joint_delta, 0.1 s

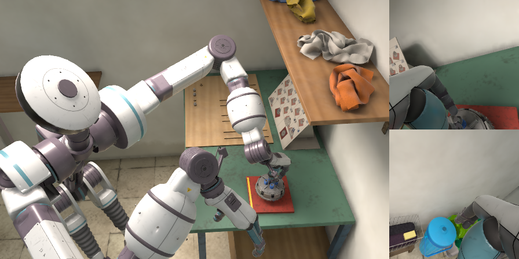R joints 109 14 -58 105 52 -114 70, 686 100 458, 0 0 -100, 100 0 0, 119, tips 21 -14 152, 30 130 154, 6 130 155. L joints -14 105 14 118 54 -79 123, 560 581 126, 0 0 -100, -25 -97 0, 6, tips 21 -39 153, 23 -77 155, 9 -54 93. Torso joints 470. Base. Camera 959 -336 1351, -50 52 -69, 75 66 -4

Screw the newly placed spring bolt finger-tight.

R500500500500500500501500t500500500 L467527525488540479565501t501501501i500500500m500500500 B500500500
